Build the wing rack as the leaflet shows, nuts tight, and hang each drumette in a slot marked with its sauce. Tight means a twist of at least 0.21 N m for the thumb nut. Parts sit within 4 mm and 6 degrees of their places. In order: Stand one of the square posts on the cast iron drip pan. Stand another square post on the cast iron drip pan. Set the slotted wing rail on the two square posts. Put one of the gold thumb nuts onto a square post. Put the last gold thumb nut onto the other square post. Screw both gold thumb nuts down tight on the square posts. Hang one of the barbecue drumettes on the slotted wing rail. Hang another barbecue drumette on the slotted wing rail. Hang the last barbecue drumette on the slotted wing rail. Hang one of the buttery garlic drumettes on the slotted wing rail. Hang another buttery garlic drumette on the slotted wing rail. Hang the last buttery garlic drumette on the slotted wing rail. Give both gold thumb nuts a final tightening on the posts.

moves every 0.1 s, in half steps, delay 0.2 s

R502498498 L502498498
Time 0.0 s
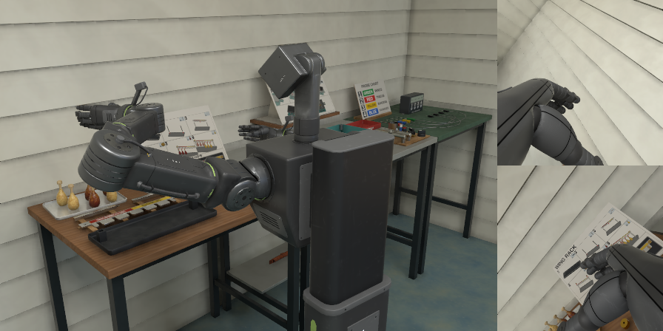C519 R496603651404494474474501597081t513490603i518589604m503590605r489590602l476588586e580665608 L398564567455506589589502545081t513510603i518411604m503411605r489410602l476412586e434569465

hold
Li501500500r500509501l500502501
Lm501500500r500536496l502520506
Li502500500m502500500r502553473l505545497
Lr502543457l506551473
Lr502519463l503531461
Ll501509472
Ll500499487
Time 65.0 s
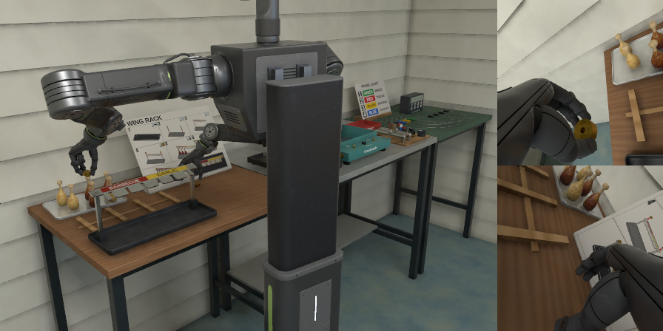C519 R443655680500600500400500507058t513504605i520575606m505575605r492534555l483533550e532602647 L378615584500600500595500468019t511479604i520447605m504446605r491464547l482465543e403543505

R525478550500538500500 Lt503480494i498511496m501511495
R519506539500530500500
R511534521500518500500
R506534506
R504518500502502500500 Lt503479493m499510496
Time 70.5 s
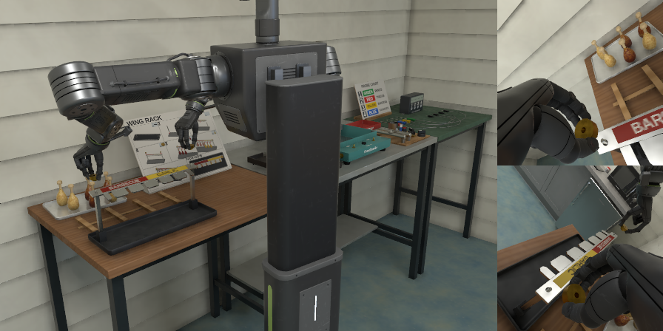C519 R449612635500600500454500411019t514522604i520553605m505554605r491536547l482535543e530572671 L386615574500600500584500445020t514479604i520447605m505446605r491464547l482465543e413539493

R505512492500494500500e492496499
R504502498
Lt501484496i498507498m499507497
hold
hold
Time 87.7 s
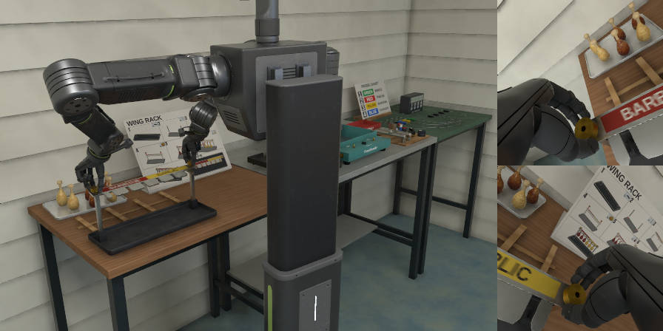C519 R450624633500600500445500584028t513519605i520559605m505561605r491536547l482535543e505540663 L386624574500600500582500443023t513480605i520445606m505445605r492466555l482468550e409538498

R504498498500382500500r500500503l500500503 L506500498500562500500t501481494i498509497m499508497
R504498498500378500500r500500503l500500502e550452530 L506500498500590498500t501486496i499507498m500506498
R506498500500404500500l500500501 L504498498500584500500t501485495i499509497m500507497r500500498l500500498
R504498500498438500500r500500502 L500496502502558502500t501483495i499510497m500508497r500500498
R502498500498464500500l501500501 L500498502502536500500t501481494i499511497r500500498l500500498
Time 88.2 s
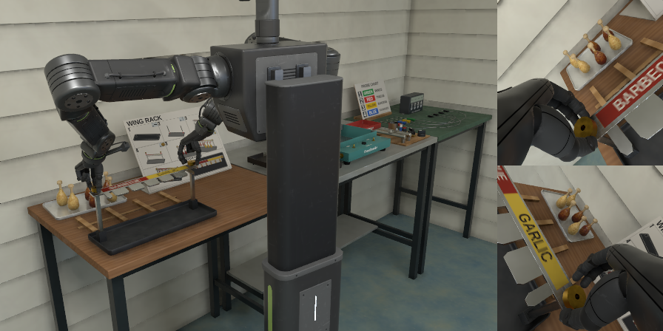C519 R450624633500600501402500521036t513515605i520563605m505563605r491535553l481534548e514531669 L387624574501600498552498415020t513477604i520444605m505445605r492466553l483467548e410532497

R502498500498474500500r500500501 L502498500502526500500t501482494i499510497r500500498l500500498
R504498498500476500500 L504498498502524500500t500486496i499507498m500505498r500500498
R504498500500476502500r500499501l500499501 L500496496500522502500r500500498l500499498
R504498500500476502500 L496494496500520504500r500499498
R504498500500476500500 L504496502500524502500i499508498e468444582
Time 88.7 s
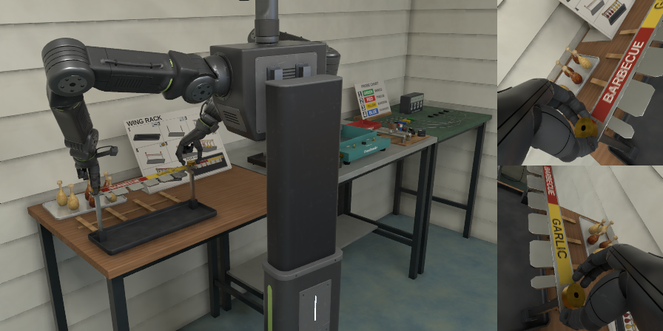C519 R450624632500600500400500492036t513515605i520563605m505563605r491535555l482534549e516528669 L386624574501600500526500403020t513478604i520445605m505445605r492466549l482467545e406525504

R504498498500476500500 L510498505500526500500
R504498498500476500500 L514500503500528496500
R502498498500476500500 L510498501500526498500r499499499l500499499e484476557
R502498498500450500500 L504496498500550500500e481476577
R502500496500412500500 L504496498500588500500
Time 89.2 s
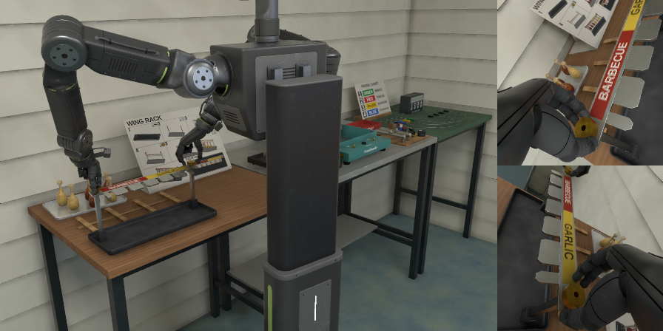C519 R450624633500600500404500472036t513515605i520563605m505563605r491534556l482533550e515525668 L386624575500600500505500400020t513478604i520444605m505445605r492465548l482465543e401515519

R502498498500382502500e460492469 L506498498500618498500r500499500
R504498500500372500500e467526484 L508498501498632498500t500484495i499509497m500506498
R510500507500402496500 L506498498498634498500t500482494i499510497m500507497
R510502507502446496500 L506498498498632500500t500480494i498511497m500508497
L506496496500600500500e492522558
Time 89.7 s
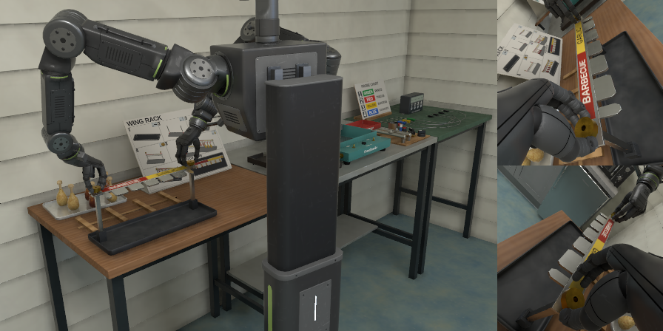C519 R449623632498600500447499415036t513515605i520563605m505564605r491534556l482533550e508526664 L386624575500600500436500423020t513477604i520445605m505445605r492464547l482465543e396514544

L504496496500554500500
R504498496
L502498498500504500500t500485495i499509497m500506498
Lt500487496i499508497m500505498
hold
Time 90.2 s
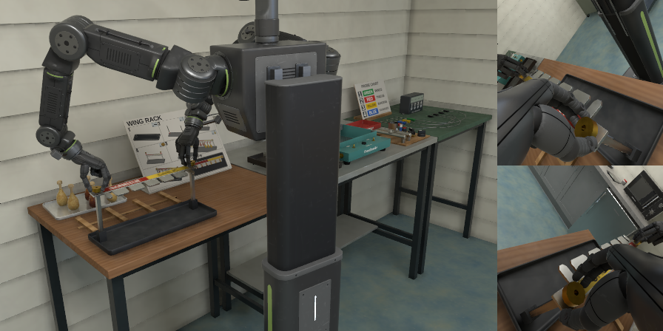C519 R450624632500600500460500408036t513515605i520563605m505564605r491534556l482533550e508526663 L387624574501600499405500468020t513477604i520445605m505445605r492464547l482465543e395516551

L502496500
Li499507498
hold
R502496498
hold
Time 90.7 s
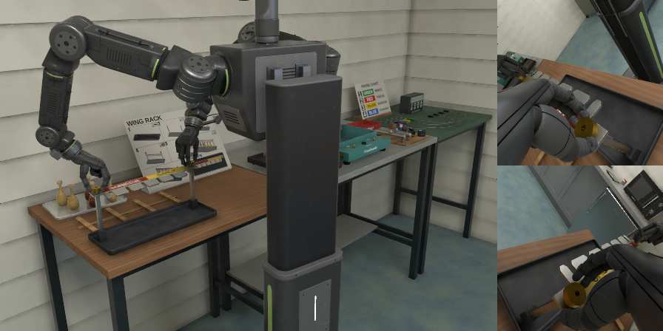C519 R450624632500600500460500408036t513515605i520563605m505564605r491534556l482533550e508527663 L387624574501600499405500468020t513478604i520444605m505445605r492464547l482465543e395516551

hold
hold
R504500498t500504500i500496500m500496500e502510504 Lt500491498i500505499m500503499
R504500496t500505500i500495500m500495500e504512506 Lt500498500i500501500m500501500
Rt500505500i500495500m500495500e504512506 L504498498500498500500t500501500i500499500m500499500
R502498498500502500500t500505500i500495500m500495500 L504498498500496500500t500501500i499499500m500499500
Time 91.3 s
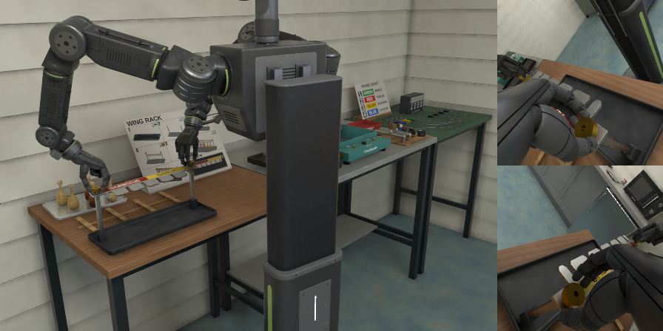C519 R450624632500600500460500408030t513517605i520560605m505560605r491534556l482533550e508527664 L387624574501600499405500468021t513478604i520444605m505445605r492464547l482465543e395516551

R502498498t500504500i500495500m500495500e506510506 Lt500502500i500498500m500498500
R502498498500502500500t499505500i500495500m500495500 L502498500500494500500t500502500i500497500m500497500
R504498498500504500500t500504499i500498499m500498499 L502498500500484500500t500505500i500494500m500494500r500500501l500500501
R504500500500506500500t501512497i499496499m500496498r500500498l501500499 L504498500500468502500m500494500r500501504l501503503
R504500500500516500500t502520493i498492497m500492496l501500498 L504498498500434502500r500501503l500501503
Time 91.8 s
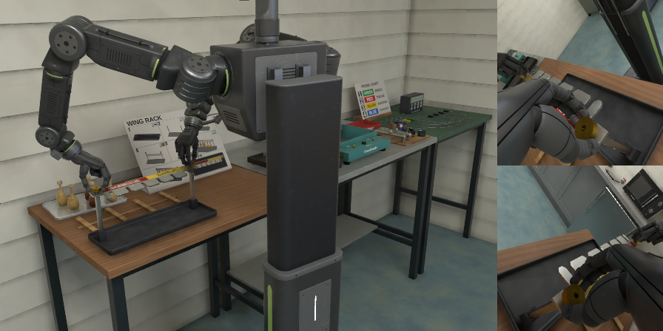C519 R450624632500600500459500409022t513520605i520555606m505556606r491534556l482533550e509528665 L387624574501600499406501465027t513481605i520441605m505442605r492464547l482465543e395516550

R504498498500530502500t502521493i498490497m500490496r500500497 L502496500500400502500r500501505l501502503
R502498498500566502500t502521493i498488497m500489496l501500498 L502496498502378500500r500500503l500500504
R502498498500596500500r500500498l501500498 L502498498502372500500r500500503
R504498502500602500500t503520493r500500498 L504498498500388500500
R506498502500592500500t504521493r500500498l500500498 L504498498500408500500r500500501l500500501
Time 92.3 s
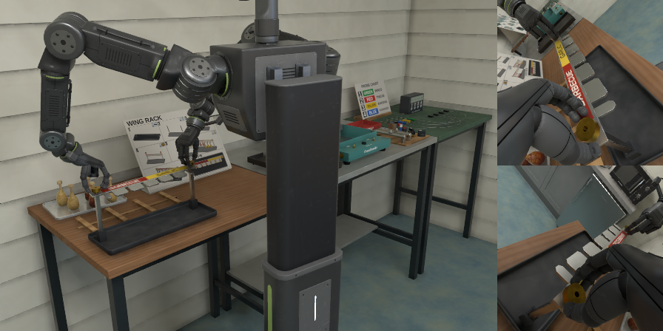C519 R449624632500600500429500430020t511523604i520555605m505555605r491534552l483533547e511524665 L386624575500600500457500410036t513485605i520437605m505436605r492465553l482467548e398514532

R504498502500580502500 L502498498500420502500r500501501
R502498502500570500500r500500498l500500498e494498496 L502498498500430502500
R504498500500560500500 L506500498500440500500l501500501
R504498500502552500500e500520506 L508500501500450498500r500500501
R504498500502548500500t504521493r500501498l500501499e503526510 L508500503500454500500
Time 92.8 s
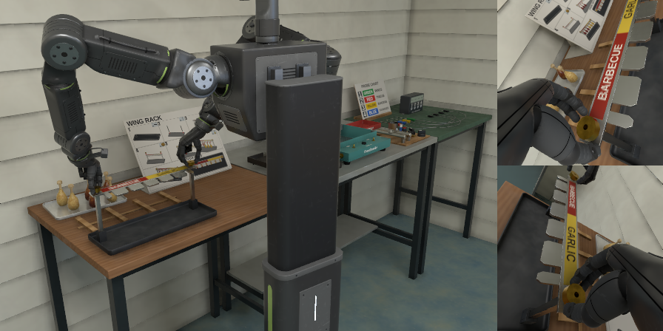C519 R449624632500600499401500485020t512523604i520555606m506555605r492533549l482533544e511522664 L386624574500600500520500402036t513485605i520437605m505436605r492466555l482467550e404521509

R504498500500548500500e505534512 L506498504500454502500e519546461
R504498500500550500500e509542517 L504498504500452502500
R502498500500572500500e507576519 L502498502500428502500
R502498500500600500500e491596507 L502498502500402502500
R506498500500622500500 L500494502502416502500
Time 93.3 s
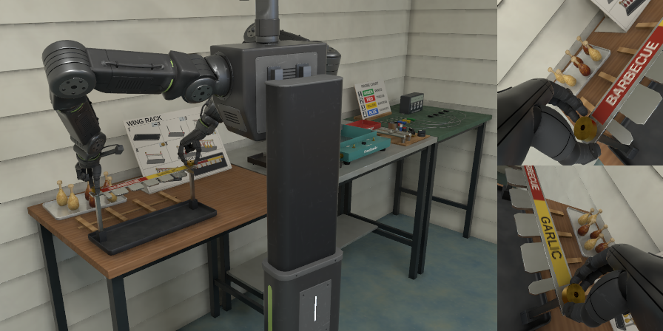C519 R449624632500600500402500521020t513522604i520555606m505555605r492534548l482534543e513531668 L387624574501600499552499414036t513485605i520437605m505436605r492466556l483467550e409531499

R506498498500626500500e437550455 L500494500502452502500
R504498498502594500500e439510450
R502498496502550500500
R502498498502518500500
L506498500
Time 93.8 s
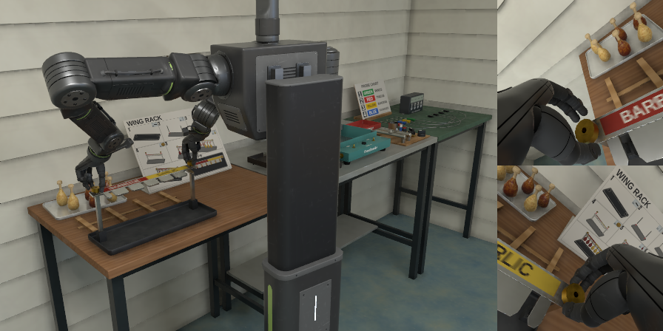C519 R450624633500600499449500586020t513522604i520555606m505555605r492534548l482534543e504541662 L386624574500600500584500445036t513485605i520437605m505436605r492466556l483467550e407536500

hold
hold
hold
Rt503518494i499491497m499492497r500501500l500501500 Lt500498500i500502500m500502500
R502498500500498500500t501508498i500496499m500497499 L502498496t500495500i500505500m500505500
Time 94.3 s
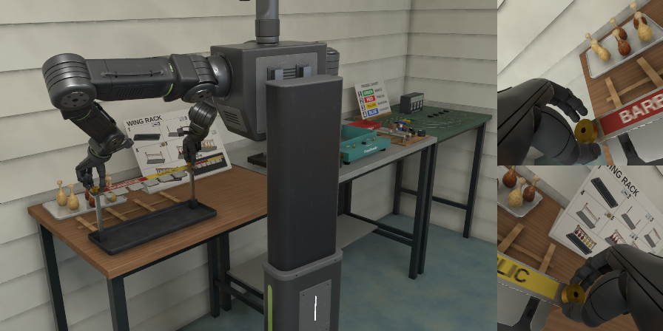C519 R450624633500600500452500588020t513522604i520555606m505555605r492534548l482534543e503541662 L387624574500600500584500445036t513485605i520437605m505436605r492466556l483467550e407536500

Rt500499500i500501500m501500500r500499500l500499500 L502498496498502500500t500495500i500505500
R504498500500498500500t500499500m501501500r500499500l500499500 L502498498t500495500i500505500m500505500
R504498498500496500500t500499500i499502500m500502500 L502498500500502500500t500496500i500505500m500505500
R504498498500492500500t500499500i500502500m500502500 Lt500496500i500505500m500505500
R502498498500484500500t500496500i500505500m500505500 L502498498500504500500t499500500i500501500m500505500
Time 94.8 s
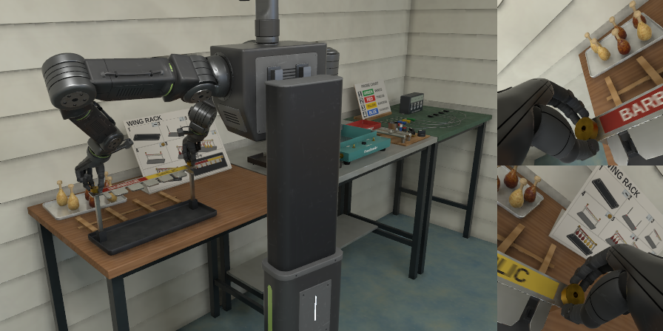C519 R450624633500600500451500587024t513520605i520556606m506556605r492534548l482533543e504541662 L386624574500600499583499444024t513479605i520443605m505442605r492466556l483467550e408536500

R502498500500470502500t500494500i500507500m500507500r500500502l501500501 L504498498500506500500t500492498i500503499m500502499r500500499l500500499
R502500500500434502500t499496500i500505500r500501504l500500503e529474522 L504498500500516500500t501483495i499507498m500505497r500500497l500500498
R502498500500400500500r500500504l500499503 L504498500500530500500t502477492i499510497m500508496
R504498498500378500500e552450534 L504498500500564500500t502479493r500500498l500500498
R506498498500376500500r500500502l500500501 L506500498500594500500i498512496m500509496r500500498l500500498
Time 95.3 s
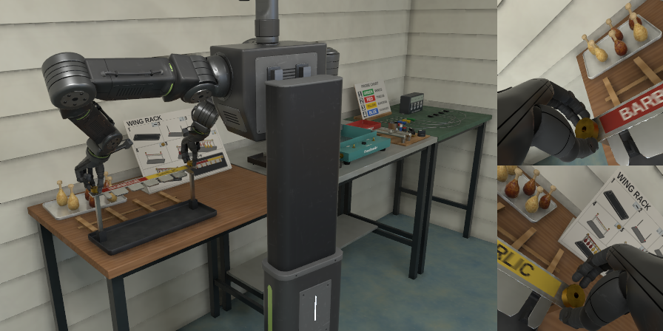C519 R449624632500600500422500563036t513515605i520564606m506564606r492534551l482533546e508537666 L386624574501600499577499436020t513477604i520444605m505445605r492466553l482467549e408535499

R506498500500398500500r500500502l501500501 L504498498502592500500r500500498
R504496500500424500500l501500501e518464505 L502496500502572500500r500500498l501500498
R502496500498444502500r500500502l500500501 L500496500502554500500
R502498498498452500500l500500501 L500496500502546502500m500509497r500500498l500499498
R504498500498454500500l500500501 L504496502502544500500
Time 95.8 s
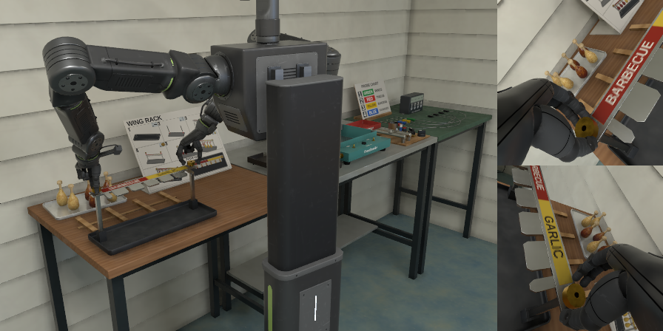C519 R450624632500600501400500498037t512515605i520564606m506564606r492534554l482533547e515528669 L387624574500600499531499405020t513477604i519444605m505445604r492466551l483467546e406524505

R504498500500448500500l500500501 L506496502502552500500
R504498500500424500500l500500502 L506496502500578500500t501479493r500499498l500499498
R502498498500398502500e460476465 L508498501500604500500
R502498498498378502500e460502471 L508498499498622498500
R506500500500378498500m500499500e473532488 L508498497498630498500
